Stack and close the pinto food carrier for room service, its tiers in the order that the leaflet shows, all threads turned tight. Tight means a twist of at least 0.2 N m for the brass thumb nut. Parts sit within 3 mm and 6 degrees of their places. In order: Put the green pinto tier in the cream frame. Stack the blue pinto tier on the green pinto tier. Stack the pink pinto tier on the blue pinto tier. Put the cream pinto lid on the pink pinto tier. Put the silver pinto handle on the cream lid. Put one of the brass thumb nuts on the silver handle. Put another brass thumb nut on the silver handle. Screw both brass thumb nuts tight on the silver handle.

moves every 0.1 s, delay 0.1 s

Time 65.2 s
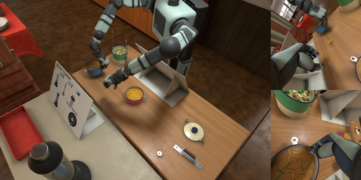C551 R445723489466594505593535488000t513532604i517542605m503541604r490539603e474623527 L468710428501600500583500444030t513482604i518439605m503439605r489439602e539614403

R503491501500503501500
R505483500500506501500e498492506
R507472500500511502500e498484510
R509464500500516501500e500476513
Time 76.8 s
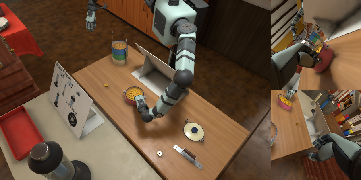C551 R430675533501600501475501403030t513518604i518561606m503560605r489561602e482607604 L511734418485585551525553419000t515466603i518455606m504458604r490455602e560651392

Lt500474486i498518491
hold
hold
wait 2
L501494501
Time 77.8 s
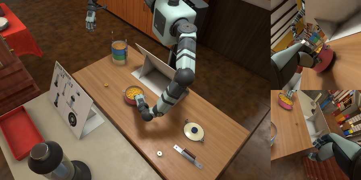C551 R430675533501600501475501403030t513518604i518561606m503560605r489561602e482607604 L511728418485585551525553419000t514466603i517455605m504458604r489455602e561644391

L501486501
L501493501
hold
hold
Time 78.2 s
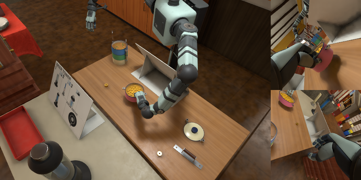C551 R430675533501600501475501403030t513518604i518561606m503560605r489561602e482607604 L511724418485585551525553419000t514466603i517455605m504458604r489455602e562641391

hold
L501489502
L500478503501501501500
L499464505501503501500
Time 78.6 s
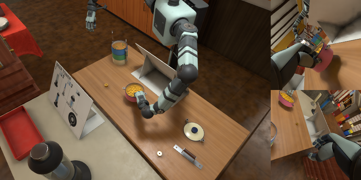C551 R430675533501600501475501403030t513518604i518561606m503560605r489561602e482607604 L511721418485585551525553419000t514466603i517455605m504458604r489455602e563638391

L500452506500504500500
L499445507500505500500e512464502
Re498504500 L499445508501505500500e515468504
L499444508501504500500e515472505
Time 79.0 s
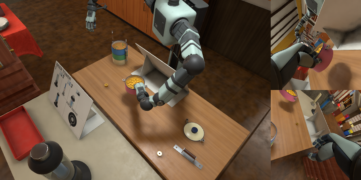C551 R430675533501600501475501403030t513518604i518561606m503560605r489561602e482608604 L510700421488585552520553418000t514466603i517455605m504458604r489455602e568622392

L498444508500505500500e514475506
L496445513500505500500e512479506
L494448519501506500500e509484506
L491455528501506501500e502489504
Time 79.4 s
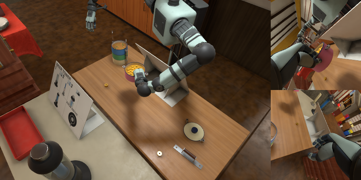C551 R430675533501600501475501403030t513518604i518561606m503560605r489561602e482608604 L508677426493585552514553416000t514466603i517455605m504458604r489455602e574611395

L487462537501506501500e494492503
L484474544501506500500e484496502
L482484549501505500500e476497502
L481491551501505501500e469497504
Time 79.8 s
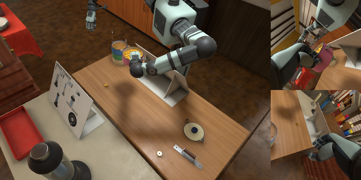C551 R430675533501600501475501403030t513518604i518561606m503560605r489561602e482608604 L501662445498585553506553415000t514466603i517455605m504458604r489455602e568607396

L482496552501505501500e463497507
L482499552501504500500e461499509
L481499552501504501500e458500512
L481499551501504501500e457500516
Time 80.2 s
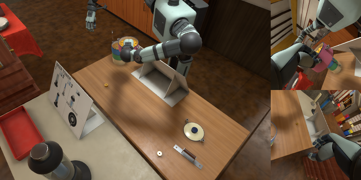C551 R430675533501600501475501403030t513518604i518561606m503560605r489561602e482608604 L494662465502585552500552415000t514466603i517455605m504458604r489455602e551605401

L481499552501504501500e456501519
L481499552501504501500e456503522
L481499552501504501500e457505526
L481500552501504501500e458508529
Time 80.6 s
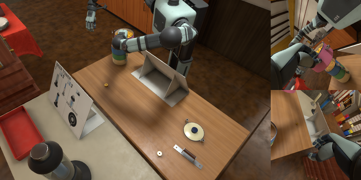C551 R430675533501600501475501403030t513518604i518561606m503560605r489561602e482608604 L485662488506585552494552415000t514466603i517455605m504458604r489455602e532605412

L481502550501504501500e460510531
L482512546501504501500e462516531
L485523539501503501500
L491530525502502501500
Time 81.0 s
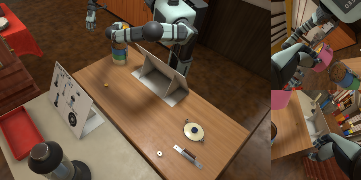C551 R430675534501600501475501403030t513518604i518561606m503560605r489561602e482608604 L478666510509586551488552415000t514466603i517455605m504458604r489455602e516611426

L496531511502501501500
L499524501
L501515499
L501506499
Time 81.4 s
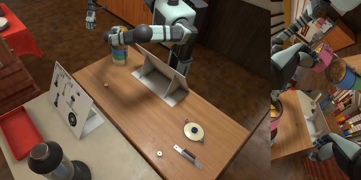C551 R430675534501600501475501403030t513518604i518561606m503560605r489561602e482608604 L475678515510585552486553416000t514466603i517455605m504458604r489455602e512617429

hold
L501499500
hold
hold
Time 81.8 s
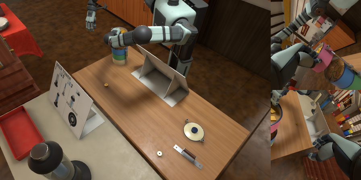C551 R430675534501600501475501403030t513518604i518561606m503560605r489561602e482608605 L475679515510585552486552416000t514466603i517455605m504458604r489455602e511618429

L502498498
hold
L501501499
L500503499
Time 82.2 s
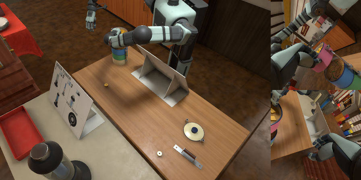C551 R430675534501600501475501403030t513518604i518561606m503560605r489561602e482608604 L475679515510585552486552416000t514466603i517455605m504458604r489455602e511618429

L500505498
L500505498
L501505499
L501505499
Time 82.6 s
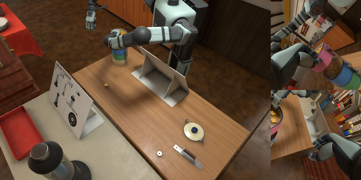C551 R430675534501600501475501403030t513518604i518561606m503560605r489561602e482608604 L475682515510585552486552416000t514466603i517455605m504458604r489455602e510620430

L501504499
L502503499
hold
hold
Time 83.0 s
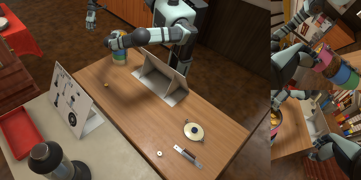C551 R430675534501600501475501403030t513518604i518561606m503560605r489561602e482608604 L475685515510585552486552416000t514466603i517455605m504458604r489455602e510621430

hold
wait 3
L502499498
hold
L502498499
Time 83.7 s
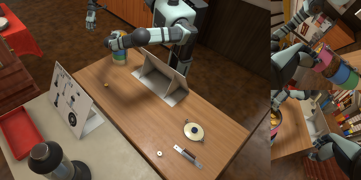C551 R430675534501600501475501403030t513518604i518561606m503560605r489561602e482608604 L475685514510585552486552416000t513466603i517455605m504458604r489455602e510621430

hold
L502499499
L501502499502500500500
L501507500
L501513500
L501518500
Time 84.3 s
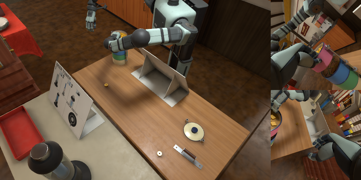C551 R430675534501600501475501403030t513518604i518561606m503560605r489561602e482608604 L475687515510585552487553417000t513466603i517455605m504458604r489455602e509624430

L502517500
L502512499
L502508499
L501504499
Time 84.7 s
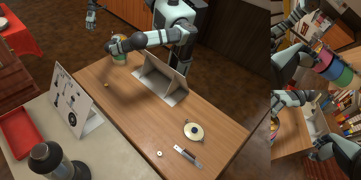C551 R430675534501600501475501403030t513518604i518561606m503560605r489561602e482608604 L475695515510585552487553416000t513466603i517455605m504458604r489455602e508628431

L501501499
hold
hold
L502499500500500500500t502486494i500509496m500503498r500502499
Lt501500500i500501500m500501500r500501500
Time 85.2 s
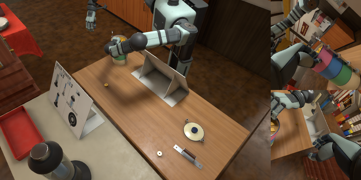C551 R430675534501600501475501403030t513518604i518561606m503560605r489561602e482608604 L475696515510585552487553416000t514466603i517455605m504458604r489455602e508628432

Lt500501500i500499500m500499500r500499500
hold
L502500499t500500499m500499500r500499500
Li500499500m500498500r500498500
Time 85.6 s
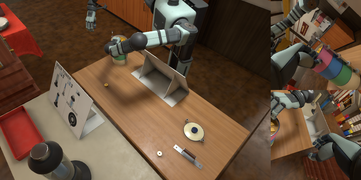C551 R430675534501600501475501403030t513518604i518561606m503560605r489561602e482608604 L475696515510585552487553416001t514469604i517453606m503457604r489454602e508628432

Lt500504500i499495500m500495500r500495500
Lt499510501i500490500m500490501r500490500
Lt499513501i500488499m500488501r501492499
Lm500488501r501492500
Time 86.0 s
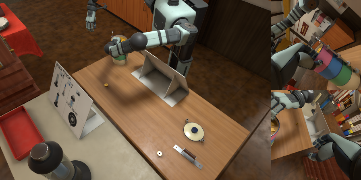C551 R430675534501600501475501403030t513518604i518561606m503560605r489561602e482608604 L475696515510585552487553416019t513477604i517444606m503447605r489446602e508629432

Li501495500r500493500
Lt500502500
hold
hold
hold
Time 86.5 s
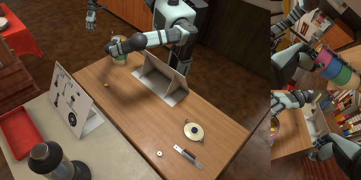C551 R430675534501600501475501403030t513518604i518561606m503560605r489561602e482608604 L475696515510585552487553416031t513482604i518439605m503440605r489439602e508629432

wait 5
L501494499
L501487498
L502484489499497501500
L503484474497491501500
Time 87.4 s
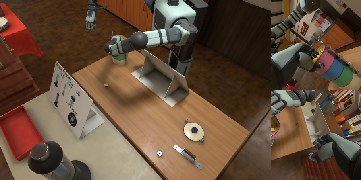C551 R430675534501600501475501403030t513518604i518561606m503560605r489561602e482608604 L474692513508585552488553416030t513482604i518439605m503440605r489439602e509625430

L504488464495486500500
L504494460494483500500
L504499459494483500500e527485473
L503501459494483500500
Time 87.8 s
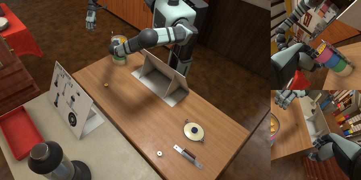C551 R430675533501600501475501403030t513518604i518561606m503560605r489561602e482608604 L475689493495590544512544411030t513482604i518439605m503440605r489439602e521615417

L503501459494483499500
L503500459494483499500
L503500460495483498500
L503500460495483498500
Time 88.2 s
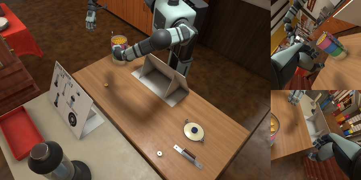C551 R430675534501600501475501403030t513518604i518561606m503560605r489561602e482608604 L476690477488593535533537413030t513482604i518439605m503440605r489439602e533609409

L502500459494482498500
L502500460494483497500
L502501459495483496500
L502501459495483496500e524497490
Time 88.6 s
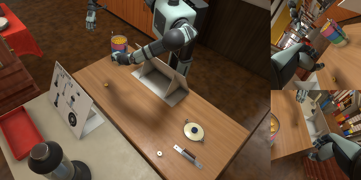C551 R430675533501600501475501403030t513518604i518561606m503560605r489561602e482608604 L476690458484596523557528423030t513482604i518439605m503440605r489439602e545606404

L502500460495483497500e522497492
L502500459495482496500
L502500459496482495500
L502500459496483495500
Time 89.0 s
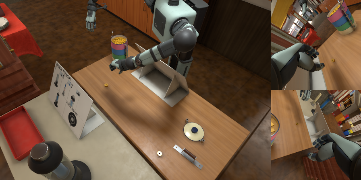C551 R430675533501600501475501403030t513518604i518561606m503560605r489561602e482608604 L476691440486598512577519439030t513482604i518439605m503440605r489439602e554604401

L502501459496483495500
L502501459496482495500
L501501459497482495500
L501500459497483495500
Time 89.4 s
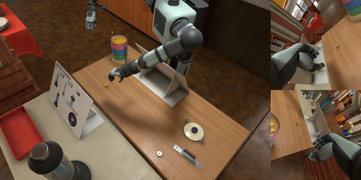C551 R430675533501600501475501403030t513518604i518561606m503560605r489561602e482608604 L477692421491600504592510461030t513482604i518439605m503440605r489439602e559602400

L501500462498484495500
L501500468498486495500e499501500
L501500475498489496500e498501500
L502500484499493498500
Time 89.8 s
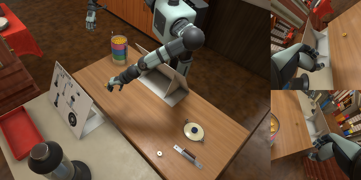C551 R430675533501600501475501403030t513518604i518561606m503560605r489561602e482608604 L477692405498600500598502483030t513482604i518439605m503440605r489439602e559602400

L502500491500497499500
L501499497
hold
hold
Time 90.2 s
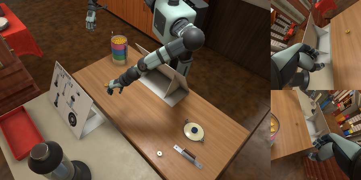C551 R430675533501600501475501403030t513518604i518561606m503560605r489561602e482608604 L477692404499600500599501484030t513482604i518439605m503440605r489439602e559602400

hold
hold
L500500501
hold
L501499501
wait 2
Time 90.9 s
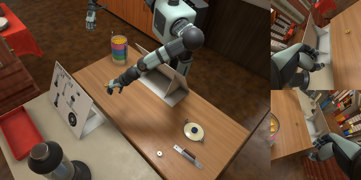C551 R430675533501600501475501403030t513518604i518561606m503560605r489561602e482608604 L477692404499600500599501484030t513482604i518439605m503440605r489439602e559602400

hold
B499505501
B496513503
B493523504
R504497496500500501500 B491532506
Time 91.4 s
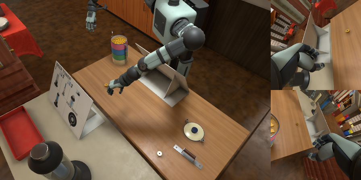C551 R431676531502600500476501403030t513518604i518561606m503560605r489561602e485608599 L479692402499600500599501485030t513482604i518439605m503440605r489439602e564602396

B488540508
B486547510
B484553511
B483557511
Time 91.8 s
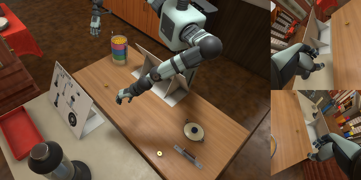C551 R444675510501600500479500402030t513518604i518561606m503560605r489561602e495608580 L495692382499600500599501487030t513482604i518439605m503440605r489439602e580602379

B482561512
B481563513
L502500499 B481564513
R502499500 B481563513
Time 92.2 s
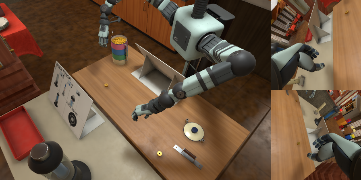C551 R462675483501600500482500402030t513518604i518561606m503560605r489561602e511608554 L518692357499600500600501491030t513482604i518439605m503440605r489439602e603602356

B481561513
B482558512
B484553511
B486548510
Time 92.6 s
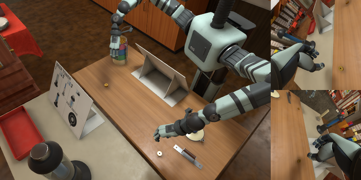C551 R481675456501600501486501401030t513518604i518561606m503560605r489561602e526608530 L541692333499600500600501495030t513482604i518439605m503440605r489439602e626602336

B488541508
B491532506
B493524505
B496514503
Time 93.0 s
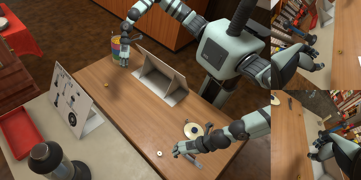C551 R493675439500600501488501401030t513518604i518561606m503560605r489561602e535608516 L557692317499600500600501497030t513482604i518439605m503440605r489439602e639602325

B498506501
hold
hold
hold
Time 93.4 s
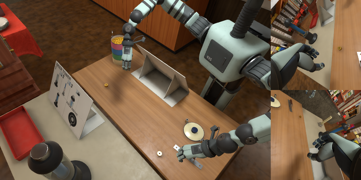C551 R494675438501600500489500401030t513518604i518561606m503560605r489561602e537608515 L558692316499600500600501498030t513482604i518439605m503440605r489439602e640602323

hold
R508502494500498500500t500498500i500502500m500503500r500502500
R514507487500495500500t500494500i500505500m500506500r500506500
R522512477500491500500t500491500i500508500m500509500r500509500
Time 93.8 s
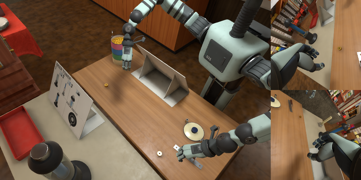C551 R496676436501600500491501400032t513517604i518562606m503562605r489562602e536608514 L559692316499600500600501498030t513482604i518439605m503440605r489439602e641602323

R529516468500488500500t500489500i500510500m500510500r500510500
R534519463500487500500t500489500i500511500m500511500r500511500
R535519462500486500500t500491500i500509499m500508500r500508500
R536519462499486500500m500505500
